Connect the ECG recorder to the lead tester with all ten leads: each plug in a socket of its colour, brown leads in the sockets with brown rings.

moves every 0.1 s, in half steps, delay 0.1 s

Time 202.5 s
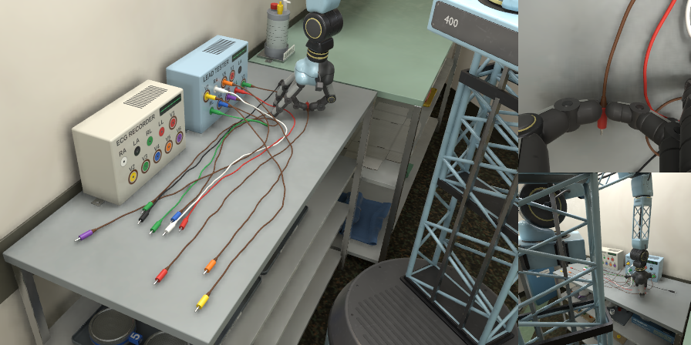C535 R549691611494599512400495497003t500485659i530604673m500511661r470592677e551508596

Ri500509494r500522487
Rr500521486
Ri500509493r500516488
Ri500510492r500511491
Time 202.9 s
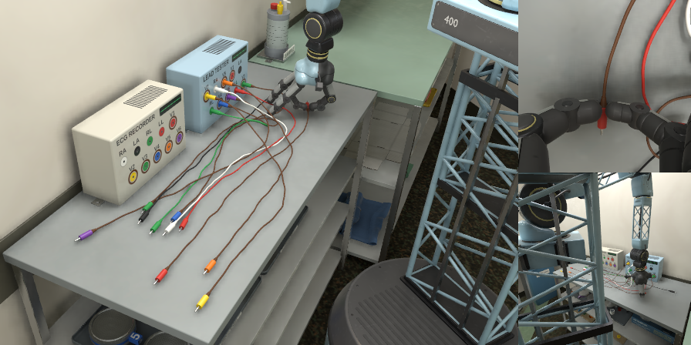C535 R549691611494599512400495497003t500485659i530612667m500511661r470615665e551508596

Ri500511490r500506495
Ri500509492
hold
hold
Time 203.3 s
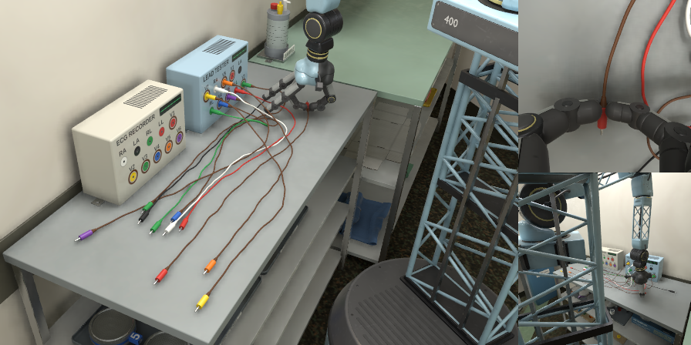C535 R549691611494599512400495497003t500485659i530622659m500511661r470626655e551508596

R506480501500498500500
R512458502500492500500
R521432505500482500500
R525418507500474500500
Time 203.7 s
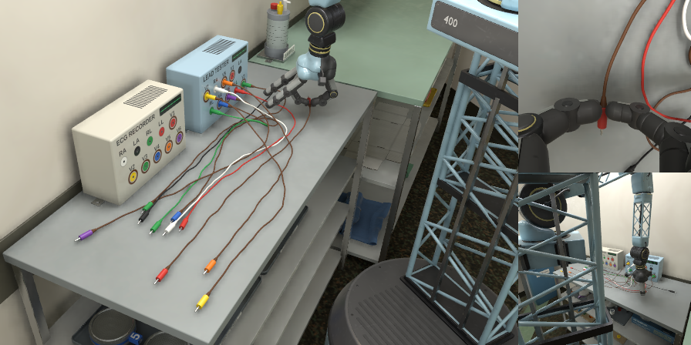C535 R551683611494599512401495491003t500485659i530623658m500511661r470626655e555500596

R519400508500462502500
R507394507498450502500
R480404505498444502500
R452424502498444502500
